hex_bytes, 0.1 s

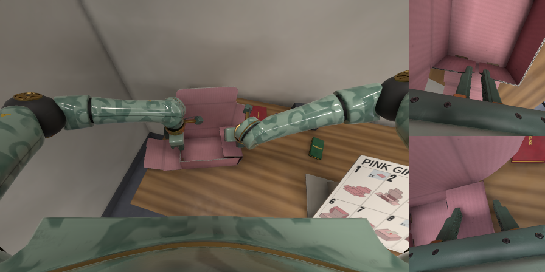R 124 532 349, -4 85 53, 100 0 7, 58. L -98 558 316, 1 100 2, 8 1 -100, 19. Base. Head 0 57. Camera 1436, 0 84 54, 100 0 0

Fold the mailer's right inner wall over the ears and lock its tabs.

7BE7EF86580080080078B7F68047F0800800800C9A800800800800800
